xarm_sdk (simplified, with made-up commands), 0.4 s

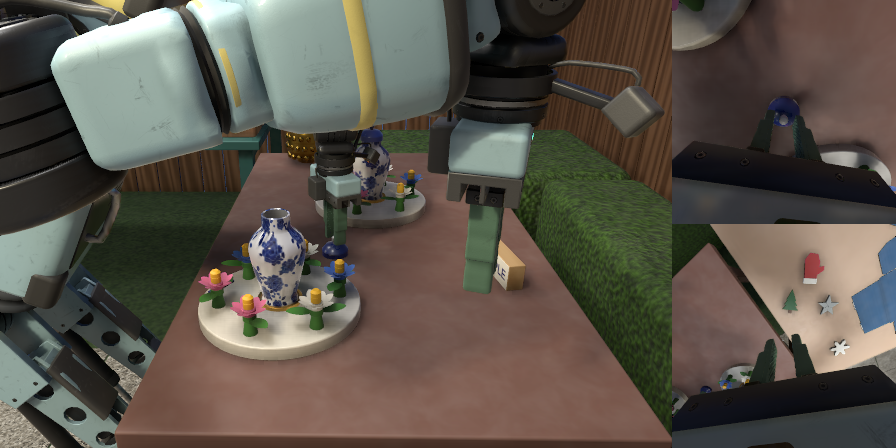R 478 -500 254, 0 0 -100, -46 -89 0, 22. L 422 38 39, 0 0 -100, 33 -94 0, 27. Base. Camera 322 -869 461, 10 91 -40, 99 -11 -1
right.set_servo_cartesian([478.3, -499.6, 254.1, -180.0, 0.1, -27.3])
right.set_gripper_position(173)
left.set_servo_cartesian([422.0, 37.6, 39.4, -179.8, 0.0, 19.2])
left.set_gripper_position(206)
base.move(0.0, 0.0, 0.0)

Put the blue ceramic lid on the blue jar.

right.set_servo_cartesian([478.3, -499.7, 254.2, -179.9, 0.0, -27.3])
left.set_servo_cartesian([421.8, 37.6, 37.5, -179.9, 0.0, 19.2])
left.set_gripper_position(67)
